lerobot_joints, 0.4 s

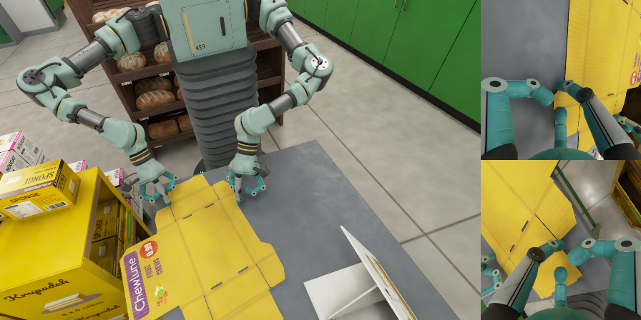R joints 80 62 -110 113 -147 51 38, 514 -295 13, 48 17 -86, -81 -30 -51, 10, tips 0 0 147, 16 10 109, -16 9 109. L joints 67 13 -90 86 -153 64 25, 591 -74 13, 46 -37 -81, 61 -52 59, 10, tips 0 0 147, 16 -10 108, -16 -10 109. Torso joints 362. Base. Camera 1012 -132 640, -67 13 -73, 29 95 -10
{"right_j1.pos": 79.8, "right_j2.pos": 61.6, "right_j3.pos": -110.0, "right_j4.pos": 112.9, "right_j5.pos": -146.7, "right_j6.pos": 50.5, "right_j7.pos": 38.3, "right_grip.pos": 7, "right_thumb_x.pos": 0.0, "right_thumb_y.pos": -0.4, "right_thumb_z.pos": 146.7, "right_index_x.pos": 16.4, "right_index_y.pos": 9.6, "right_index_z.pos": 108.7, "right_middle_x.pos": -16.5, "right_middle_y.pos": 9.2, "right_middle_z.pos": 108.7, "left_j1.pos": 67.4, "left_j2.pos": 13.2, "left_j3.pos": -89.6, "left_j4.pos": 85.5, "left_j5.pos": -153.4, "left_j6.pos": 64.4, "left_j7.pos": 24.7, "left_grip.pos": 7, "left_thumb_x.pos": 0.0, "left_thumb_y.pos": -0.3, "left_thumb_z.pos": 146.7, "left_index_x.pos": 16.2, "left_index_y.pos": -9.9, "left_index_z.pos": 108.5, "left_middle_x.pos": -16.3, "left_middle_y.pos": -9.9, "left_middle_z.pos": 108.7, "t1.pos": 362.3, "forward.pos": 0.0, "left.pos": 0.0, "turn_left.pos": 0.0}

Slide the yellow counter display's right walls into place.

{"right_j1.pos": 79.9, "right_j2.pos": 65.4, "right_j3.pos": -112.1, "right_j4.pos": 119.0, "right_j5.pos": -147.0, "right_j6.pos": 51.3, "right_j7.pos": 35.1, "right_grip.pos": 9, "right_thumb_x.pos": 0.0, "right_thumb_y.pos": 6.8, "right_thumb_z.pos": 142.6, "right_index_x.pos": 16.5, "right_index_y.pos": 9.9, "right_index_z.pos": 109.1, "right_middle_x.pos": -16.8, "right_middle_y.pos": 9.2, "right_middle_z.pos": 108.8, "left_j1.pos": 67.8, "left_j2.pos": 18.8, "left_j3.pos": -93.2, "left_j4.pos": 100.5, "left_j5.pos": -151.5, "left_j6.pos": 67.2, "left_j7.pos": 20.8, "left_grip.pos": 9, "left_thumb_x.pos": 0.0, "left_thumb_y.pos": -4.3, "left_thumb_z.pos": 144.5, "left_index_x.pos": 16.0, "left_index_y.pos": -9.3, "left_index_z.pos": 108.7, "left_middle_x.pos": -16.5, "left_middle_y.pos": -9.6, "left_middle_z.pos": 109.2, "t1.pos": 361.9, "forward.pos": -0.1, "left.pos": 0.1, "turn_left.pos": 0.0}
